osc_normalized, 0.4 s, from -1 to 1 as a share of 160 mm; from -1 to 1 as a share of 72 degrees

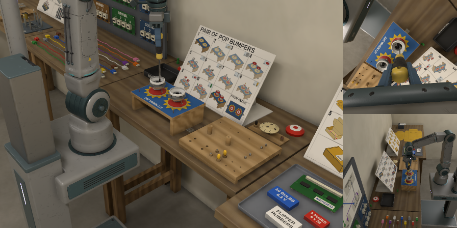R 421 71 268, 3 -3 -100, 73 69 0, 31. Base. Camera -474 -1009 821, 56 63 -53, 75 -66 1

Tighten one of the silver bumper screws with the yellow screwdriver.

[0.001, 0.000, -0.041, 0.002, 0.000, 0.183, 0.61, 0.000, 0.000, 0.000]
